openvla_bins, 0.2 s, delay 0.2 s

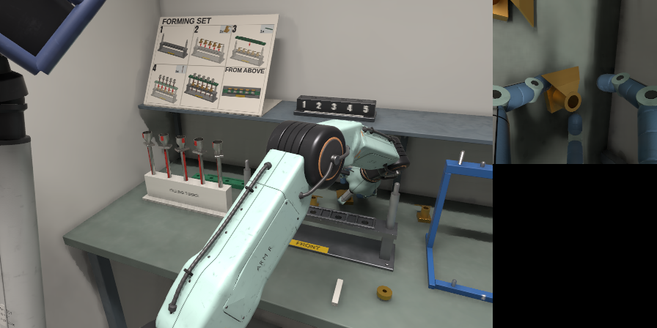R 312 85 1030, -11 41 91, 69 -62 37, 56, tips 0 -37 147, 31 18 146, -30 18 146. Base. Camera 558, -3 -91 -42

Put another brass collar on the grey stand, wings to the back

128 128 127 128 129 128 100 128 128 128 128 128 128 128 128 128 128 128 128
